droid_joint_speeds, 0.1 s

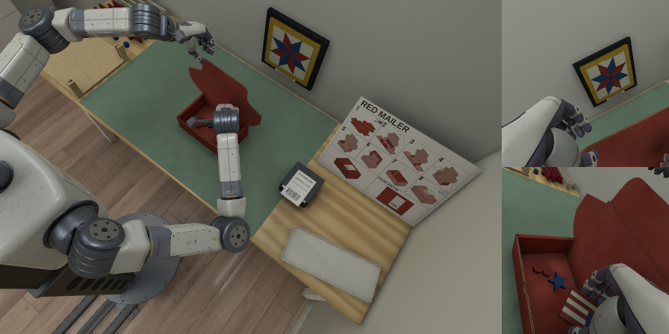R joints 45 34 -38 102 54 -78 3, 584 -137 919, 0 0 -100, 77 64 0, 44, tips 15 14 124, 21 74 125, 4 74 125, -12 74 122, -28 69 109. L joints 92 22 -76 86 58 -71 68, 668 -6 1113, 12 -27 -96, -99 4 -14, 26, tips 15 -26 125, 21 -67 125, 4 -68 125, -12 -68 122, -27 -70 109. Torso joints 681. Base. Camera 178 -510 1837, 34 20 -92, 60 -80 5

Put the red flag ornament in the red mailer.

[-0.25, -0.11, -0.13, -0.25, -0.13, 0.41, -0.28, 0.69, 0.000, 0.000, 0.000, 0.000, 0.000, 0.000, 0.000, 0.000, 0.000, 0.000, 0.000, 0.000, 0.000, 0.000, 0.000, 0.00, 0.01, 0.00, 0.01, 0.00, 0.00, 0.00, 0.73, 0.000, 0.000, 0.000, 0.000, 0.000, 0.000, 0.000, 0.000, 0.000, 0.000, 0.000, 0.000, 0.000, 0.000, 0.000, -0.001, 0.000, 0.000, 0.00]
